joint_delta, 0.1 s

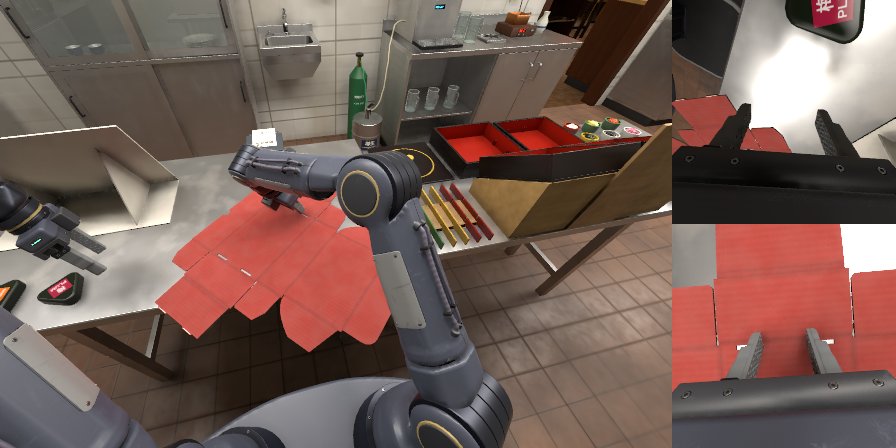R joints -28 56 4 63 -50 72 94, 613 -26 16, 32 -33 -89, -72 -70 0, 48. L joints 5 31 -30 64 12 91 83, 485 396 79, -6 -32 -94, 90 39 -19, 72. Torso joints 386. Base. Camera 50 -17 548, 65 -16 -74, -23 -97 0

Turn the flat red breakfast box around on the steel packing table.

R484504525516485458425494 L529519516468575561553500 B500500500
